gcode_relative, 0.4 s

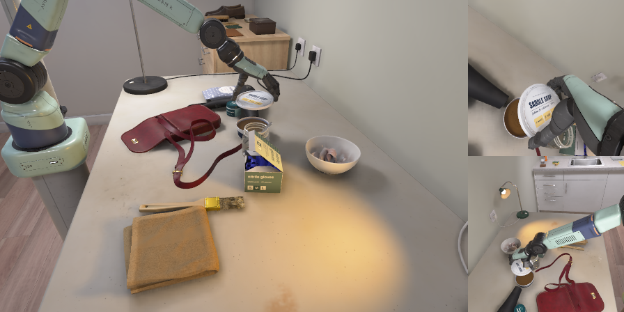R 150 663 145, 3 8 -100, 27 96 8, 96, tips 15 -24 117, 21 109 123, 4 109 124, -12 106 122, -28 102 104. Camera 947 318 497, -79 27 -56, 32 95 0

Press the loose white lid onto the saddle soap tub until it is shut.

G91 G1 X-3.0 Y-0.2 Z-18.9 A-0.5 B-0.5 C0.0 S96.0
